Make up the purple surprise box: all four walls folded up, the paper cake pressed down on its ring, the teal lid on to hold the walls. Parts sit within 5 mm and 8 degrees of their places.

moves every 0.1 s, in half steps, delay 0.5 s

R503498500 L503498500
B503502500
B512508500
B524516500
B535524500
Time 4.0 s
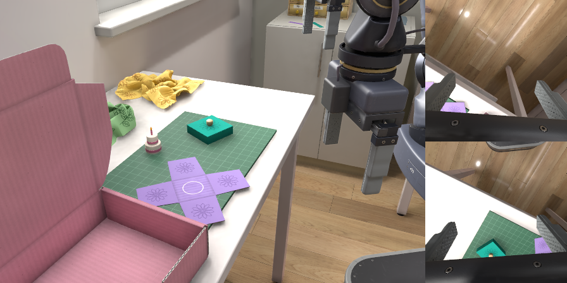C531 R554557449500600500514500401110e620500490 L545574357500600500514500401110e622505346

B543529500
R500500497 B548533499
B552535499
B551534500
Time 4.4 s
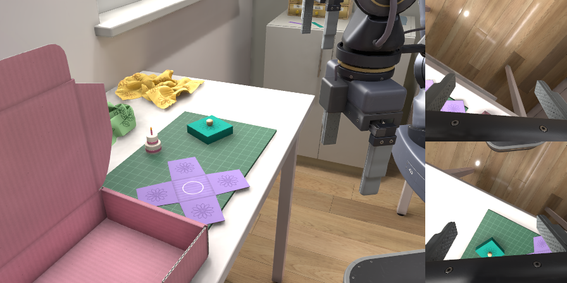C531 R550557446500600500514500401110e616500486 L541574354500600500514500401110e617505342

B548532500
B540527500
L505496503 B532522500
B521514500
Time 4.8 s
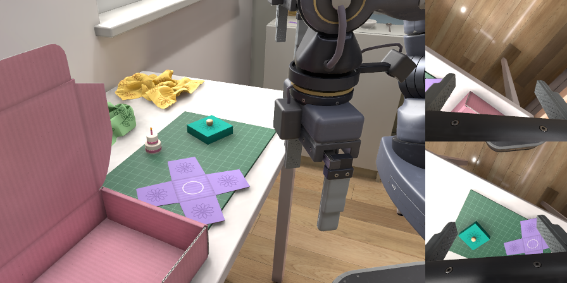C531 R531557429500600500514500401110e598500470 L523574337500600500514500401110e600505326

B510506500
hold
hold
hold
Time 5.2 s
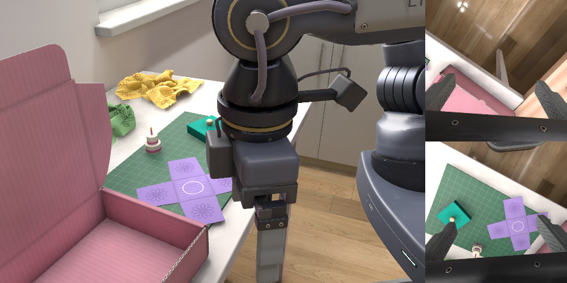C531 R515557414500600500514500401110e582500456 L507574323500600500514500401110e584505312

hold
hold
hold
hold
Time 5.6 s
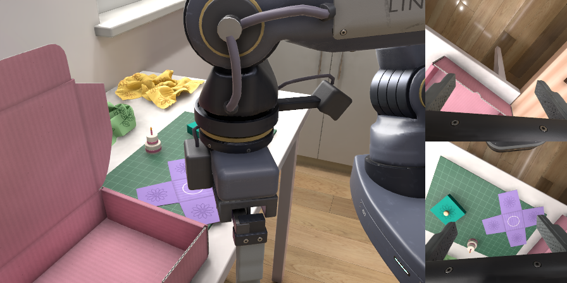C531 R514557413500600500514500401110e580500454 L505574321500600500514500401110e582505310

R478512502500464500468 L484500544510536500460
R457528504500428500500 L467502587520570499460
R447538504500416500500 L460504604521582501460
R451538503500418500500 L463504598521580504500
R456540502500422503500 L466506596523576507460
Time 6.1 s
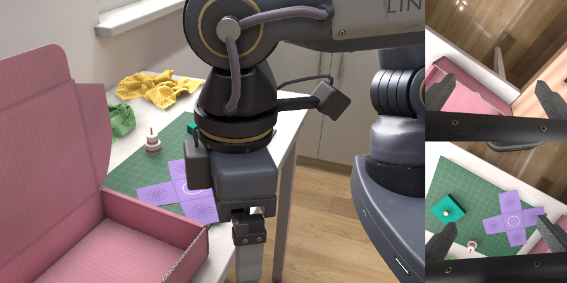C531 R513557413500600500514500401110e580500454 L504574321500600500514500401110e581505310

R458542502500428503500 L467510587523570510460
R461544503500434500500 L469512586523566513460
R464544503500438500500 L471512579520562512460
R467548503498444501500 L473514572520556512460
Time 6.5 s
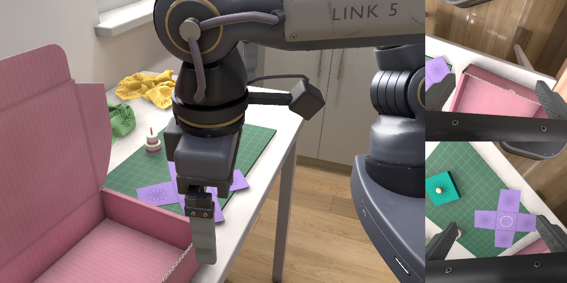C531 R504563413501600500558500419094e571502452 L498575338503599512467512406096e570510312

R470550501498448501500 L475516571520554515460
R474550500501454502500 L477518564520548515464
R476550502501458502500 L479520560517544515500
R478554502500464500500 L481522553517540515500
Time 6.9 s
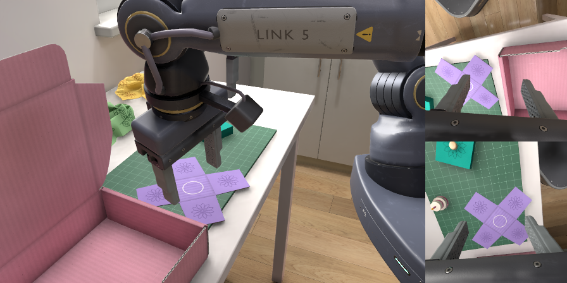C531 R495573414501600500591499458078e563506451 L491577357506596526425521438058e559517315

R483558501500468500500 L483522549514538514500
R484570500500472500500 L484524544513534513500
R487578500500474503500 L485528542513530513500
R490574500498480501500 L487542536513526513500
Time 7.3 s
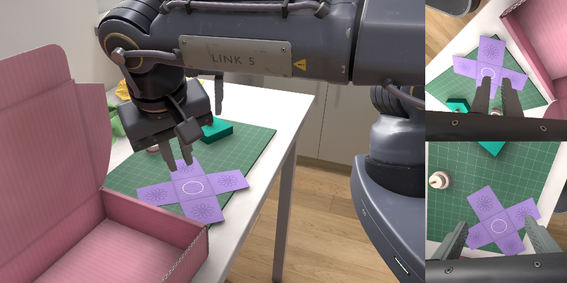C531 R489584414500600500600500495078e555510451 L485581372509593536405519474000e550525319

R493558501500484500500 L489558532512524511500
R497534500 L490572529509520511500
R500512500 L493572526507516509500
L497550515505510506500
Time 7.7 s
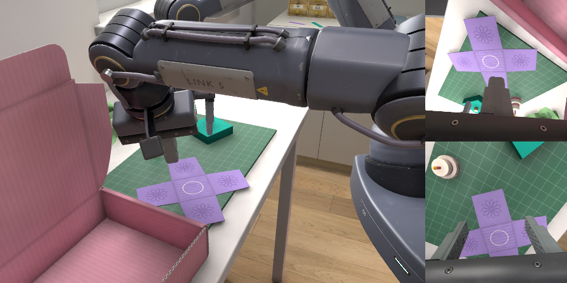C531 R484598415501600500598499518078e548515451 L481587383511590543401511503000e544532322

L499526506502506503500
hold
R502498499
L502498499
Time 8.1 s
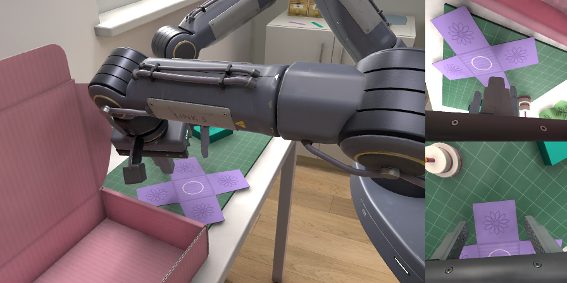C531 R483609415501600500596499528078e544518451 L478600390512587547402502520000e539540323

hold
hold
hold
hold
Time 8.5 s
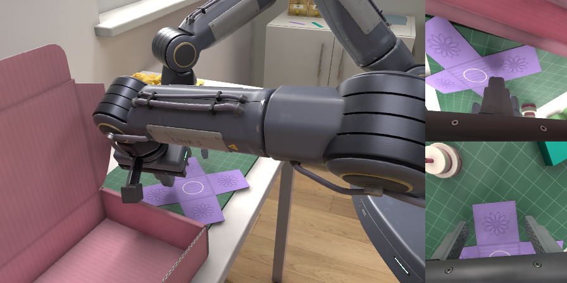C531 R483609415500600500596500527078e545518451 L478605391512587549403500524000e538542324

R504496499 L504496499
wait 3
R500514500
R500526500501498502485
R501524502
R503512500
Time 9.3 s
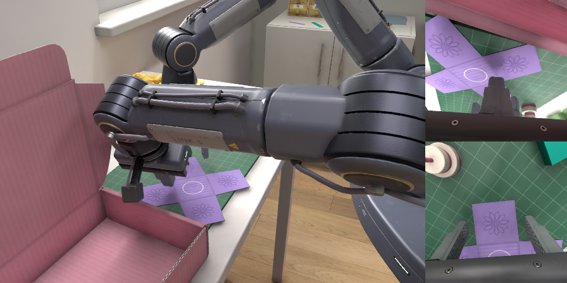C531 R483609415500600500596500527078e545518451 L478605391512587549403500524000e538542323

R502504499
R503504498498502501500
R508504501498506501500
R517504502500514500500
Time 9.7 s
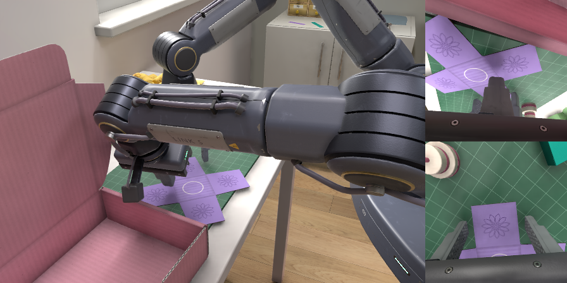C531 R483612415500600501596500528076e543519451 L478605391512587549403500524000e538542323

R531504506500524500500
R540504509500532500500
R547504514500538500500
R550504514500540500500
